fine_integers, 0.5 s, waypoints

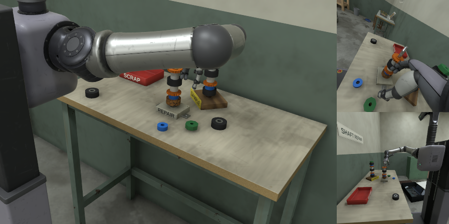R 416 -213 954, -30 17 -94, 50 87 0, 60, tips 12 3 105, 20 76 106, 6 75 105, -9 34 55. Base. Camera -429 -761 1396, 70 52 -48, 61 -79 4
41619,-21321,95374,-7189,-27058,-1245,6015,1246,269,10460,1973,7575,10565,564,7512,10494,-852,3393,5507,0,0,0

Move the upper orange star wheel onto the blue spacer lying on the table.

48870,-15565,97597,-7183,-27098,-1243,6027,1256,242,10454,1969,7597,10563,560,7534,10495,-851,3395,5522,-17,5,0
